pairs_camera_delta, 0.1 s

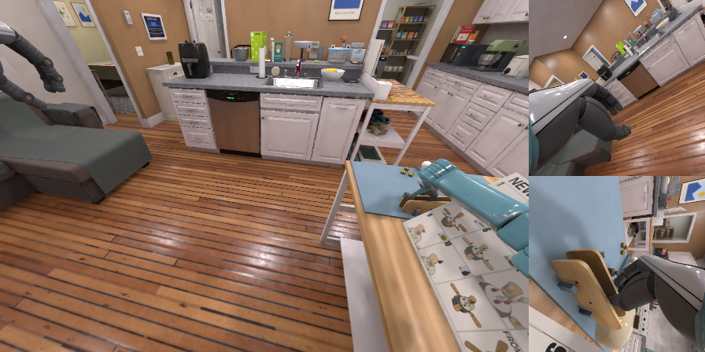R 618 80 644, 62 71 34, 24 -58 78, 0, tips 16 37 124, 22 52 122, 4 52 121. L -387 -147 311, -1 52 86, 5 86 -51, 33, tips 15 -23 124, 21 -71 125, 4 -71 125. Base. Head 0 39. Camera 545, 0 -78 -63

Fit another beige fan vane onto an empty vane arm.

R: position x=+0 y=-4 z=-3 rotation rx=+0.1 ry=+0.0 rz=+0.0 grip=-1 thumb thumb_x=+1 thumb_y=+12 thumb_z=-4 index index_x=-1 index_y=-7 index_z=-3 middle middle_x=+1 middle_y=-5 middle_z=-3 | L: position x=+0 y=+0 z=+0 grip=-1 thumb thumb_x=+0 thumb_y=+1 thumb_z=+0 index index_x=+0 index_y=+0 index_z=+0 middle middle_x=+0 middle_y=+0 middle_z=+0 | base forward=+0 left=+0 turn_left=+0.0 | head pan=-0.1 tilt=+0.1
